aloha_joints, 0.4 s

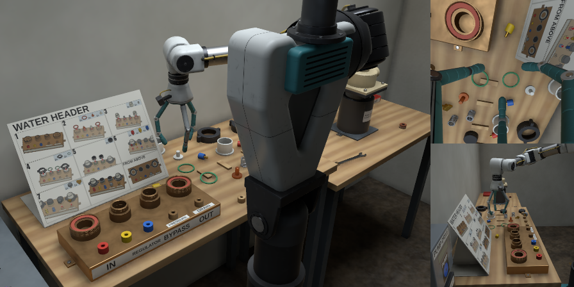R joints 69 42 -84 107 71 -87 82, 557 -164 140, 2 -1 -100, 96 -29 2, 76, tips 0 -42 200, 40 23 200, -39 23 200. Torso joints 500. Base. Camera -439 560 787, 67 -58 -47, -65 -76 1
[1.197, 0.732, -1.459, 1.864, 1.240, -1.517, 1.424, 0.43, 0.000, -0.042, 0.200, 0.040, 0.023, 0.200, -0.039, 0.023, 0.200, 0.500, 0.000, 0.000, 0.000]

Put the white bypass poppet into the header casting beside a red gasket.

[1.174, 0.669, -1.446, 1.453, 1.274, -1.409, 1.299, 0.22, 0.000, -0.022, 0.200, 0.022, 0.013, 0.200, -0.022, 0.013, 0.200, 0.500, 0.000, 0.000, 0.000]
